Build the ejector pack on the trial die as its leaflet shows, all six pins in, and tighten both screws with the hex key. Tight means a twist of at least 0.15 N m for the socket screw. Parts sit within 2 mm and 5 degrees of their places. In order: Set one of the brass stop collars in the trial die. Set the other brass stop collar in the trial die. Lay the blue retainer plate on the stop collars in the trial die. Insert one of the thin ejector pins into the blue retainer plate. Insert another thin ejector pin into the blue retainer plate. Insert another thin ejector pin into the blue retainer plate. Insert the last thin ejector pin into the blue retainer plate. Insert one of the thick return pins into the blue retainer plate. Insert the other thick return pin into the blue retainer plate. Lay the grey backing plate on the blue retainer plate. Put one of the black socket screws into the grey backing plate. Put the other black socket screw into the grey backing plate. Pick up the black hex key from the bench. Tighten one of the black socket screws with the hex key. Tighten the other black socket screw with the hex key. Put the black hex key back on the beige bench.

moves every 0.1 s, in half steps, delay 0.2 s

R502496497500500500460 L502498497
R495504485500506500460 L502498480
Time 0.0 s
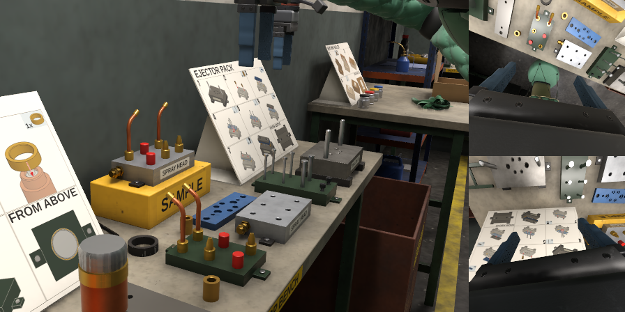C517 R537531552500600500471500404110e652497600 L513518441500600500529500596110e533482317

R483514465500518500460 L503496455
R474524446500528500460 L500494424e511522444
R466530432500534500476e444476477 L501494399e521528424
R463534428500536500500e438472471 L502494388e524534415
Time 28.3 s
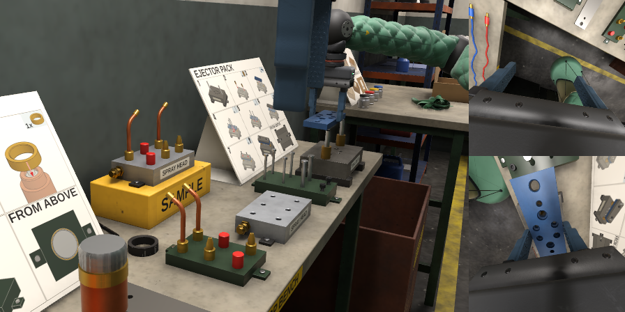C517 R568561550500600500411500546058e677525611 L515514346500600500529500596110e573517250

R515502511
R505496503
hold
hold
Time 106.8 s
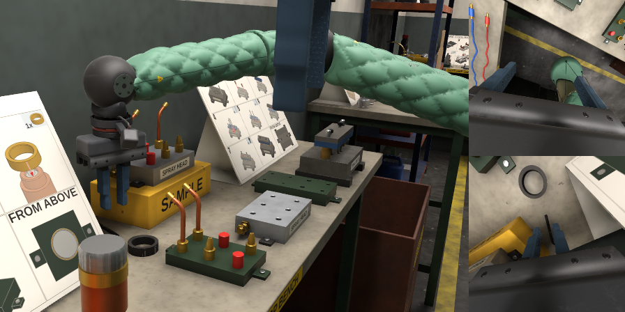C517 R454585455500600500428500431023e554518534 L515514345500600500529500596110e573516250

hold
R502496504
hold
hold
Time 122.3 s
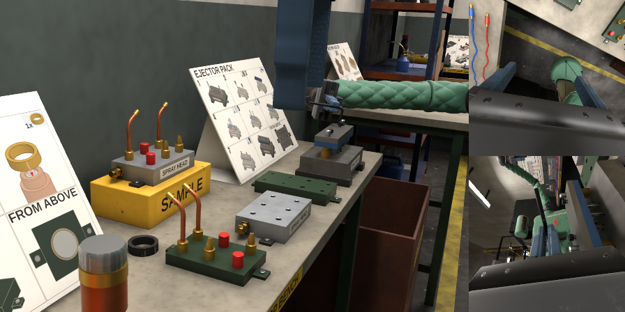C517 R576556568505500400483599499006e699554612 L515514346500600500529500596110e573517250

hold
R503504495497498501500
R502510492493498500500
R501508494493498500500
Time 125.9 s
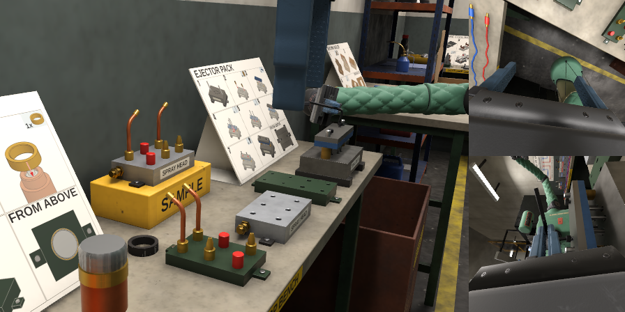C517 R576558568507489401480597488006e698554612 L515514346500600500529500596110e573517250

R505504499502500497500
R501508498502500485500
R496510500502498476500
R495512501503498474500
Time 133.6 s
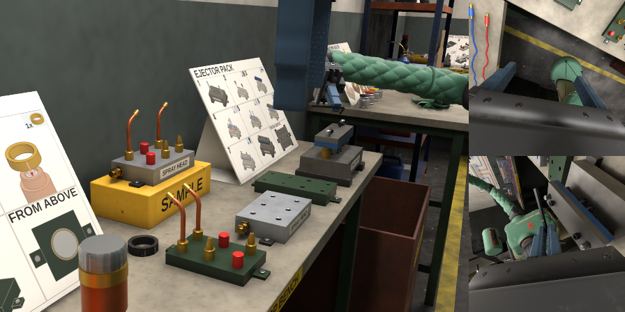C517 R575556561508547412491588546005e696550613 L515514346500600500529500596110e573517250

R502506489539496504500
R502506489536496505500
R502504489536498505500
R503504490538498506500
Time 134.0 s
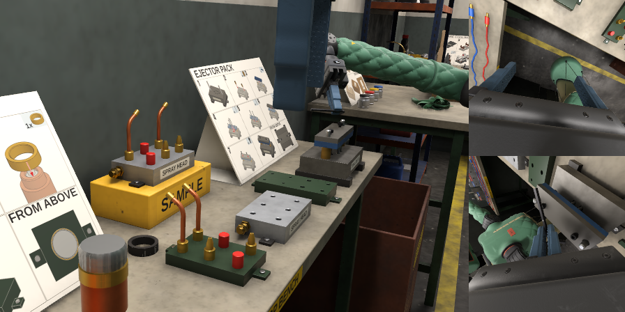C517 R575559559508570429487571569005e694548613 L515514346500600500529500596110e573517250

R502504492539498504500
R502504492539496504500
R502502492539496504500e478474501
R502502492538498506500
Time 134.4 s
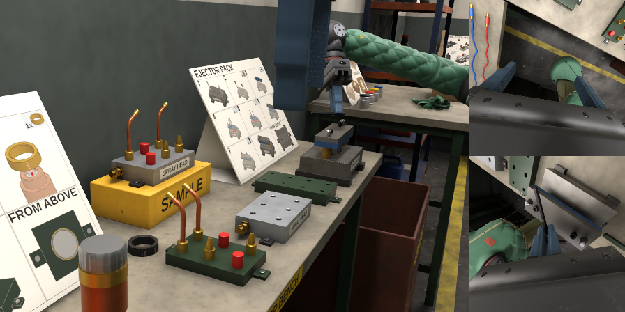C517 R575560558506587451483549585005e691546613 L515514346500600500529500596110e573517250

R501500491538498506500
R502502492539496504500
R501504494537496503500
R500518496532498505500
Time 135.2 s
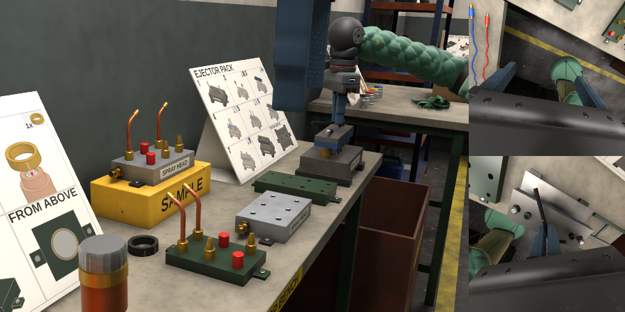C517 R575566556500600499477501597005e684539613 L515514346500600500529500596110e573517250

hold
hold
hold
R502500501
R502502501
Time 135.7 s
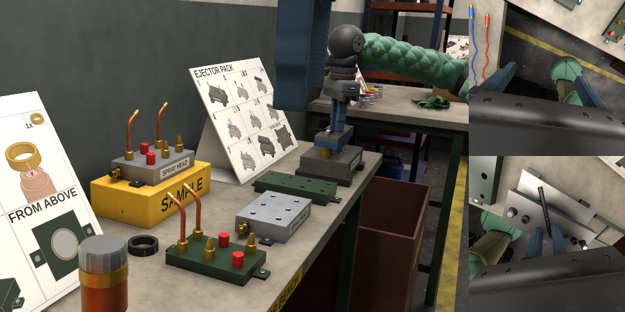C517 R575570555500600500477500597017e684540613 L515514346500600500529500596110e573517250

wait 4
R503500499
hold
R503500502
hold
hold
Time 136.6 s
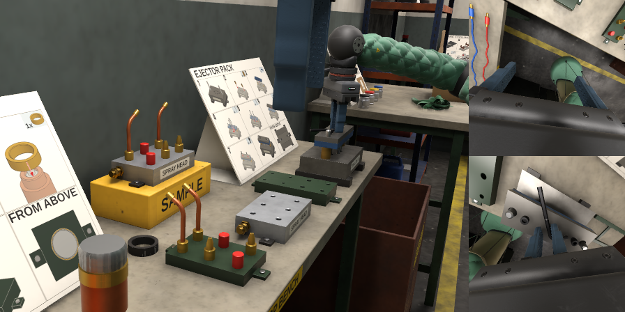C517 R575570556500600500477500597018e685540613 L515514346500600500529500596110e573517250

hold
R502500504
R501500505500500500482
hold
hold
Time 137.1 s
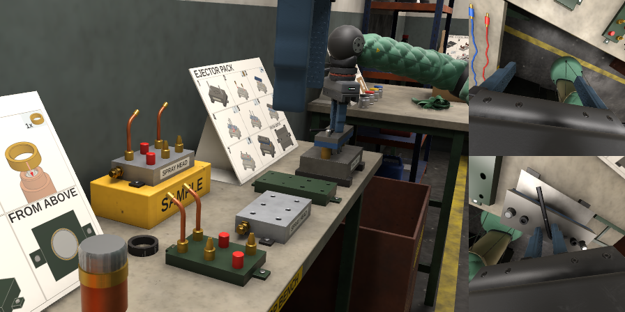C517 R575570556500600500477500597018e685541613 L515514346500600500529500596110e573517250

R502500501
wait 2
R503496499
R503476499498500499500
R502456501494500499500
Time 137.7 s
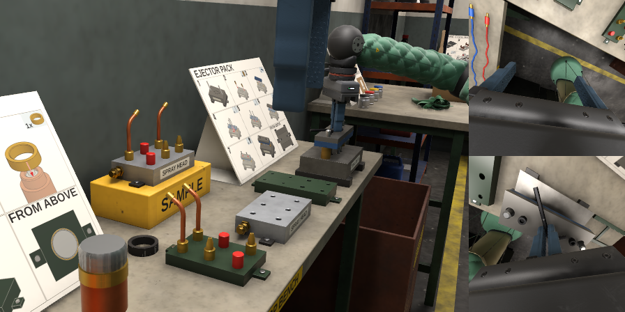C517 R575570557500600500478500597006e685541613 L515514346500600500529500596110e573517250

R502452501484500500500
R502464504472500500500
R503478506463500500500
R503488506462500499500
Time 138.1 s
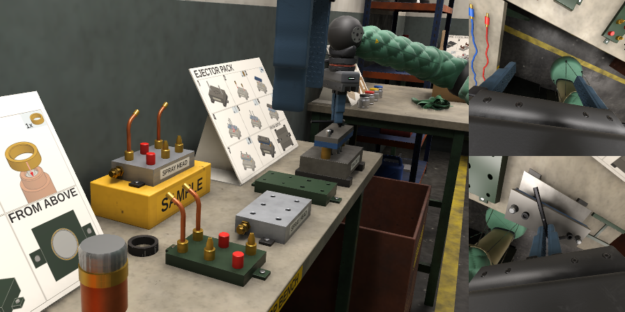C517 R575564557500600494478506597006e685540613 L515514346500600500529500596110e573517250

R503492506462500499500
R501492505463500500500
R504490505463502500500
R504490505461502500500
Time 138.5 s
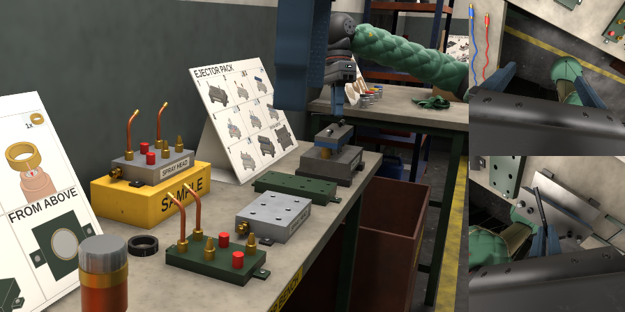C517 R575561558502595468478532592006e690544613 L515514346500600500529500596110e573517250

R503488506461500500500
R502488508463500500500
R503488506463500500500
R501488505463500500500
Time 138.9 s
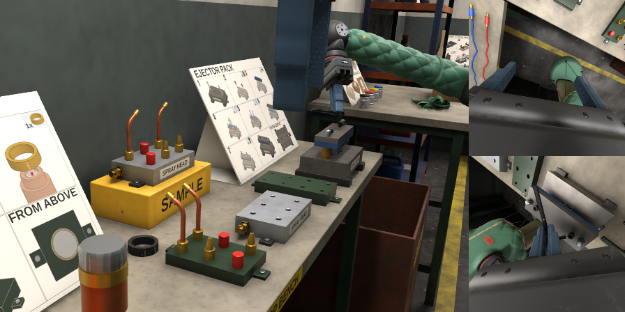C517 R575559560502582443479556580006e694547613 L515514346500600500529500596110e573517250

R501486505462500499500
R503486506462500499500
R504488509463502500500
R503486511463502500500
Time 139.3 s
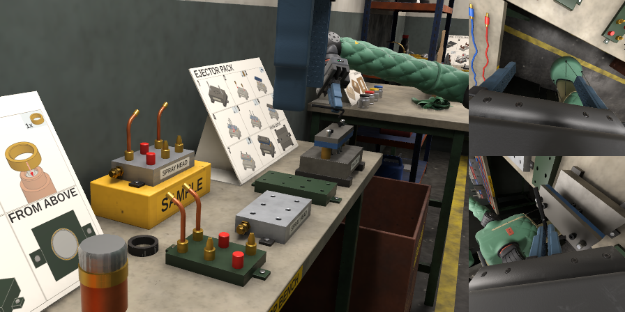C517 R576557561503564423479576562006e697550612 L515514346500600500529500596110e573517250

R502486508462500499500
R502484508462500499500
R501484510462500499500
R503484511463500500500
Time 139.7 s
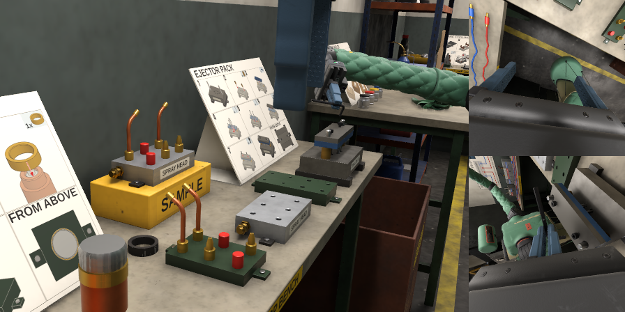C517 R576555564503540409481590539006e699552612 L515514346500600500529500596110e573517250

R503492511463500500500
R503498511463500500500
R502514508473500498500
R502526504484500500500
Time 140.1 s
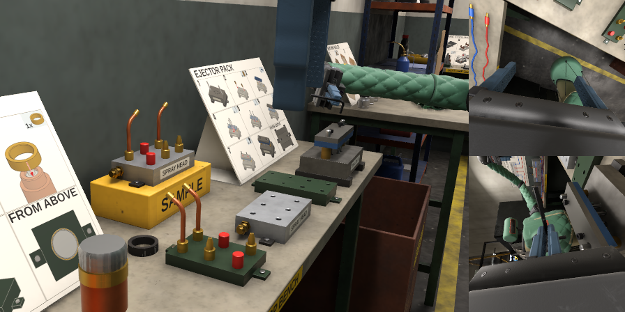C517 R576552566503514401482597513006e700554612 L515514346500600500529500596110e573517250

R502518501
R501504498
hold
hold
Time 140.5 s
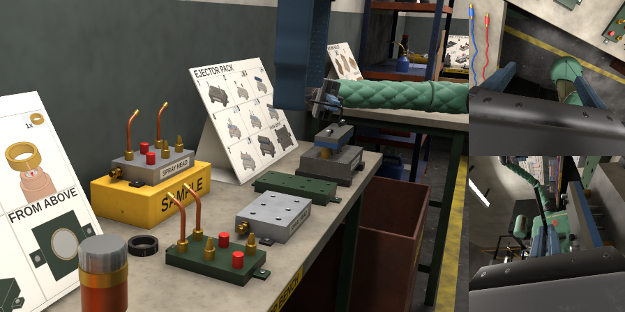C517 R576557568504500400482598499006e700555612 L515514346500600500529500596110e573517250

hold
hold
hold
R502496497
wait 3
R502502497501502503500
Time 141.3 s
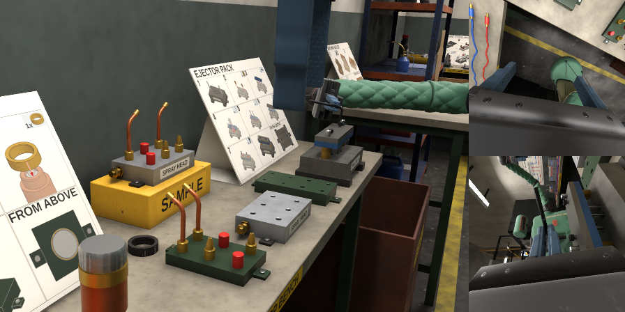C517 R576556568504500400482598499006e700555612 L515514346500600500529500596110e573517250

R504506498501504503500
R504506498501504503500
R503504499
R504502498
R504500498501500498500
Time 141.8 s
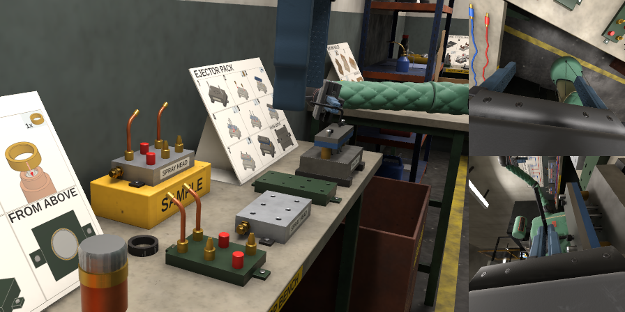C517 R576558568501500400481598500006e701555612 L515514346500600500529500596110e573517250

R504500498502500497500
R504502498502500492500
R499502497502500485500
R497502498500500479500
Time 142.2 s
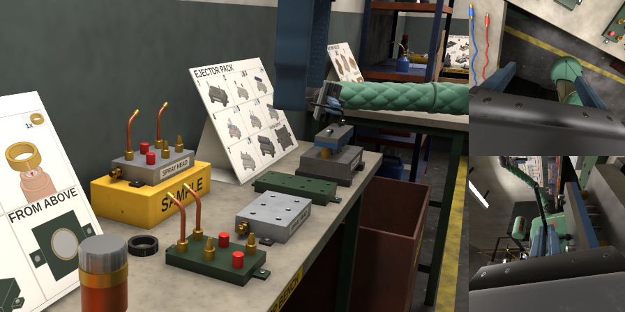C517 R577558568501501400482598500006e702555611 L515514346500600500529500596110e573517250

R495502497499498478500
R495502497499500481500
R497500498
hold
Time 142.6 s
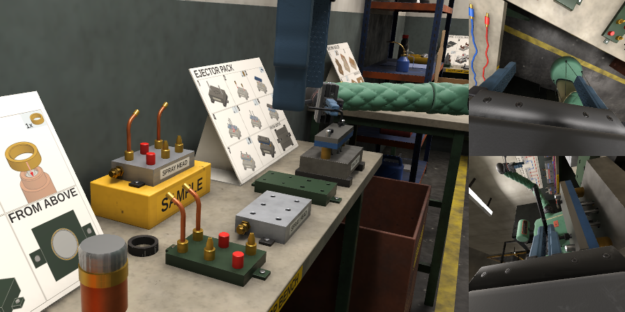C517 R576559568502501400495600501006e701555612 L515514346500600500529500596110e573517250

R501498498500500500500
hold
R501498498500500500513
hold
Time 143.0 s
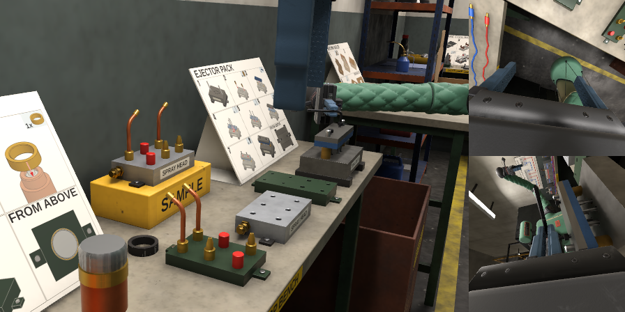C517 R575560568501501400500600501006e700555612 L515514346500600500529500596110e573517250

R501496498
hold
R502496501
R502494517
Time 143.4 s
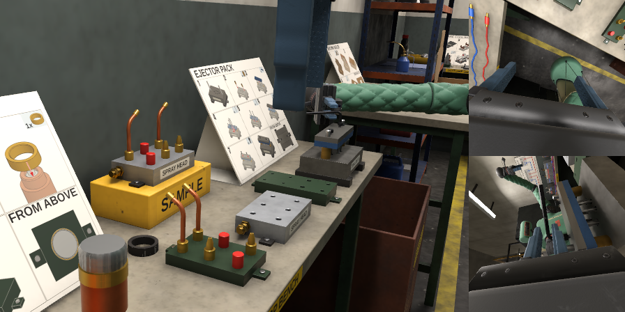C517 R575560568501500400500600500019e700555612 L515514346500600500529500596110e573517250

R503488532
R502466524503498502500
R502448508510496503500
R502452492520490509500
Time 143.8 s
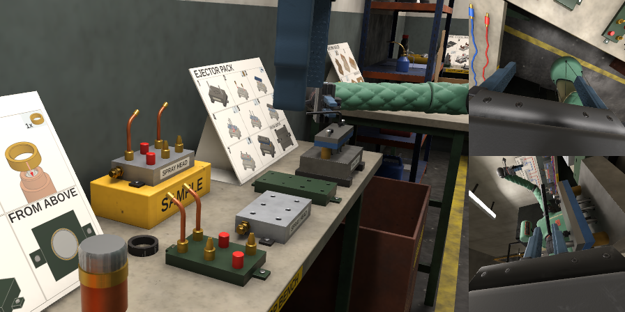C517 R575559571501501400500600501019e700555612 L515514346500600500529500596110e573517250

R502470485527486513481
R501486482530484515500
R502498485533484515500
R501502487535484516500
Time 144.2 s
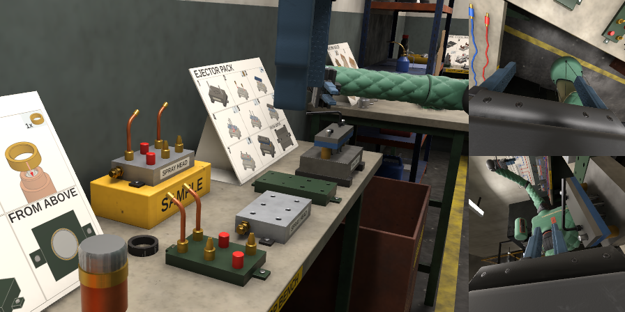C517 R575551572507513401493599513019e697553612 L515514346500600500529500596110e573517250

R501502487534484517500
R501502487532484516500
R501502487533484515500
R500500488533486515500
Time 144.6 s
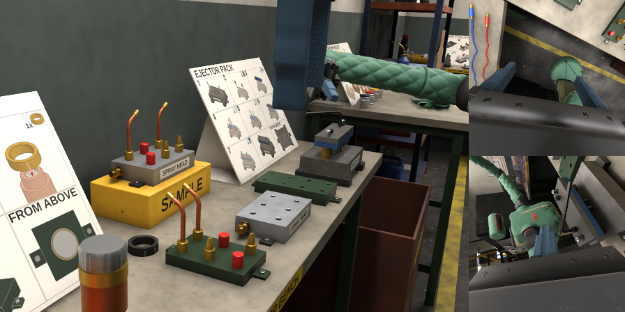C517 R575552569515538409479592534000e692550613 L515514346500600500529500596110e573517250

R500500488532486516500e474476501
R500500488532484516500e476480502
R499500490533484515500e476482502
R499502490533484515500
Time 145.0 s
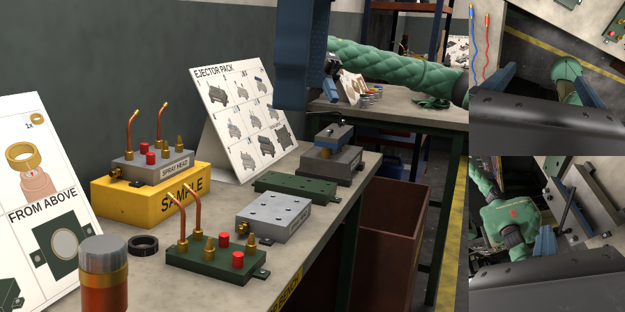C517 R575553567519560422464578551000e688547614 L515514346500600500529500596110e573517250

R499498490532484516500
R499500490532484516500
R498500492535484516500
R496498491535484516500
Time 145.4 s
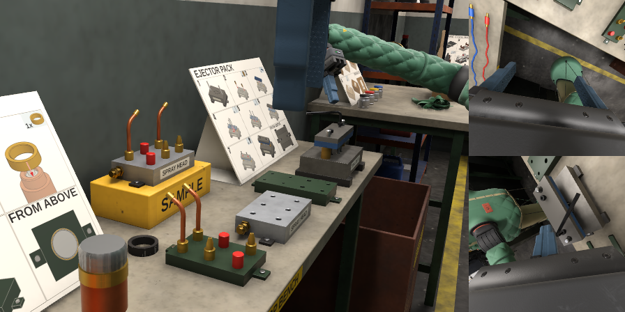C517 R574553565519578441449559562000e685544614 L515514346500600500529500596110e573517250

R496496491532486516500
R497498494532486516500
R497498494533484515500
R495498493533484515500
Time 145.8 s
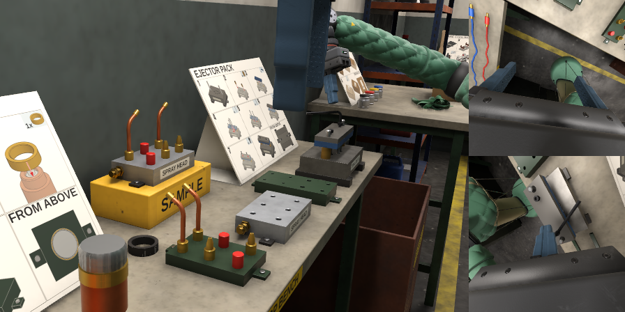C517 R573554564514592463436537568000e682542614 L515514346500600500529500596110e573517250

R495502493532484516500
R497518494530486515500
R497534494525488512500
R499544495515492506500
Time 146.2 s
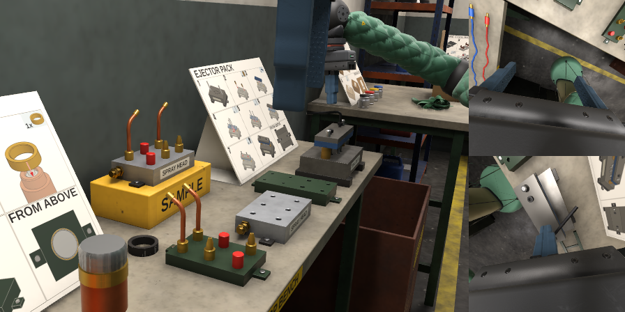C517 R572554562505599488425512565000e680540614 L515514346500600500529500596110e573517250

R501542498e504502500
R502524501e504498500
R503506499e497500501
hold
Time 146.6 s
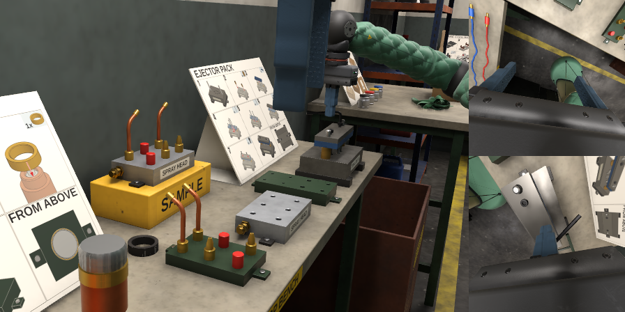C517 R571563562500600500421500562000e681541614 L515514346500600500529500596110e573517250

hold
hold
hold
hold
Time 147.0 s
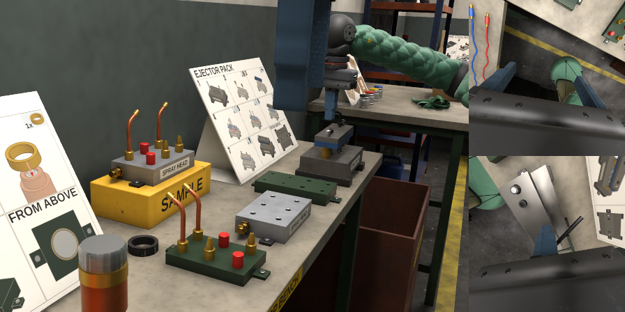C517 R571564562500600500421500562000e681541614 L515514346500600500529500596110e573517250

R502496501
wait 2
R503498499
hold
R500498504502502501500
R495498516502504501500
R492498526500504500500
R492498537500504500500
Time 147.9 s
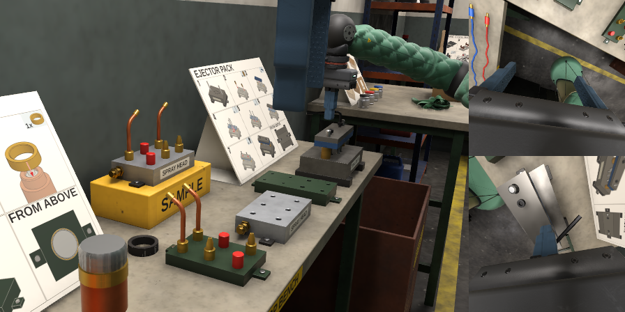C517 R571564563500600500422500562000e682541614 L515514346500600500529500596110e573517250

R502498548499504502500
R517498554499504502500
R541498554500506500500
R565498544500506500500
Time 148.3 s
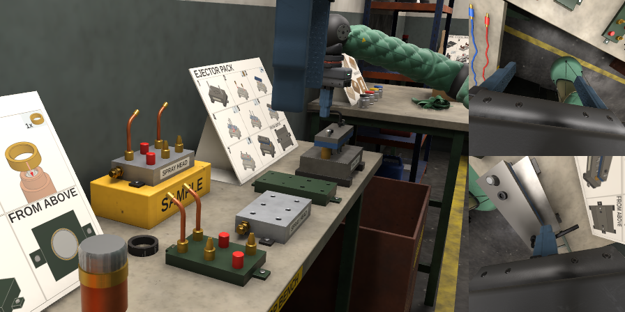C517 R570564571500600500424500565000e683542614 L515514346500600500529500596110e573517250

R579498520502506501500
R582496485
R567496451501504498500
R542498427499506497500
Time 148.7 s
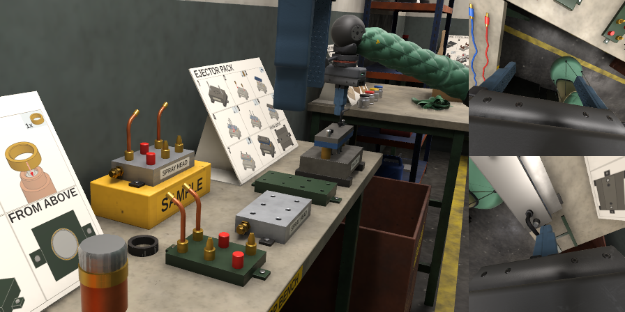C517 R583564578499600500427499568000e697549612 L515514346500600500529500596110e573517250

R507498416
R470498420500504500500
R440498440500504500500e414458513
R423496474500506500500e413454510
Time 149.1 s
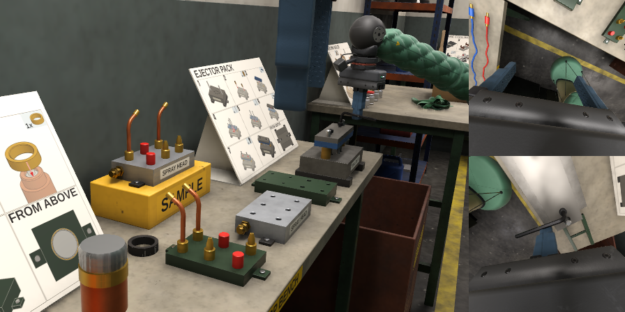C517 R590564564500600500429500570000e700550612 L515514346500600500529500596110e573517250

R421494510e424466507
R436498544499504502500e454484503
R463498569499506502500
R496496583
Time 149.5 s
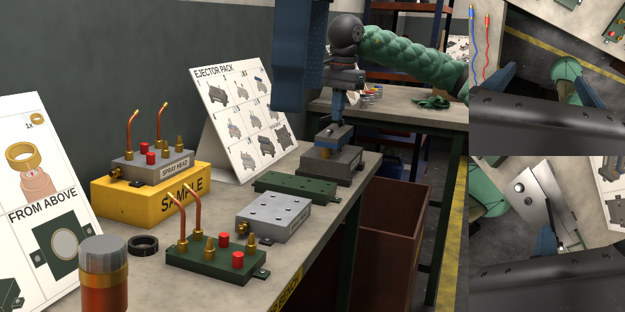C517 R574564561500600500431500573000e684542614 L515515346500600500529500596110e573517250

R531498578500504500500
R562498561500506500500
R577498526
R584496491502504501500
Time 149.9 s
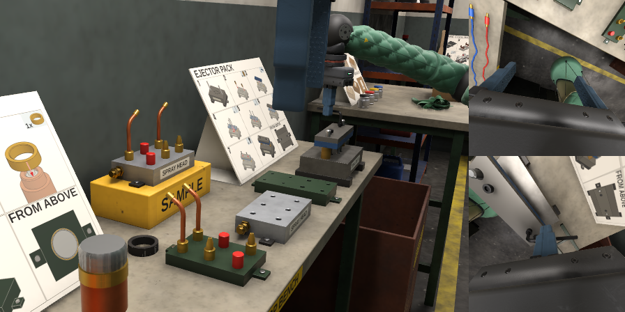C517 R574564577500600499434501575000e688544613 L515514346500600500529500596110e573517250

R572496456502506501500
R547498430500506500500
R511498416499504497500
R475498419499504497500
